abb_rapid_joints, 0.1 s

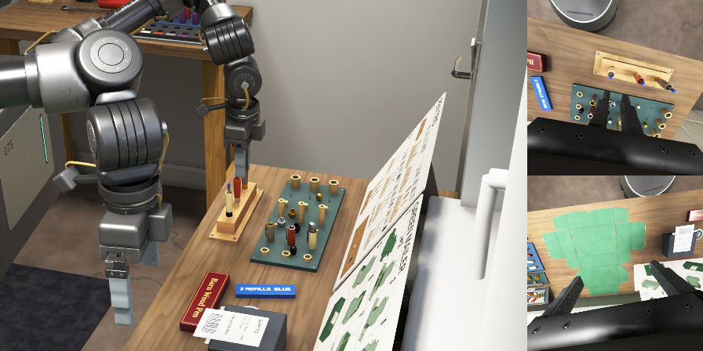R joints -20 146 30 92 -84 51 121, 457 -425 383, 0 0 -100, 0 100 0, 110. L joints 123 40 -120 118 -71 19 158, 466 288 150, -1 0 -100, 12 99 0, 19. Torso joints 672. Base. Camera 726 -1231 1022, -12 86 -50, 99 14 1
T_ROB_R: MoveAbsJ [-20.4,146.5,30.0,91.8,-83.8,51.0,120.7], vmax, fine, tool0;
T_ROB_R: g_MoveTo 110.0;
T_ROB_L: MoveAbsJ [123.2,39.7,-120.3,118.2,-71.2,18.8,157.9], vmax, fine, tool0;
T_ROB_L: g_MoveTo 18.6;
Set_torso [671.6];
Set_base [0.0,0.0,0.0];

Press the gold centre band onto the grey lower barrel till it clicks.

T_ROB_R: MoveAbsJ [-20.4,146.6,29.9,91.6,-83.8,51.1,120.5], vmax, fine, tool0;
T_ROB_L: MoveAbsJ [120.5,37.3,-124.2,105.2,-69.9,19.7,147.1], vmax, fine, tool0;
Set_base [-0.1,0.0,0.0];
